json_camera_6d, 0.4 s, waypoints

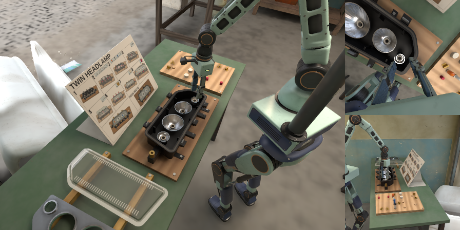R 114 -114 1019, -7 66 75, -36 -71 60, 45. Base. Camera 765, 6 -67 -74
{"arm": {"position": [0.114, -0.114, 1.019], "rotation": [-0.932, 0.225, -0.282, -0.355, -0.714, 0.604], "gripper": 0.045}, "base": [0.000, 0.000, 0.000]}

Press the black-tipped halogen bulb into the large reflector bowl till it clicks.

{"arm": {"position": [0.163, -0.235, 1.099], "rotation": [-0.989, 0.055, -0.138, -0.133, -0.743, 0.656], "gripper": 0.032}, "base": [0.000, 0.000, 0.000]}
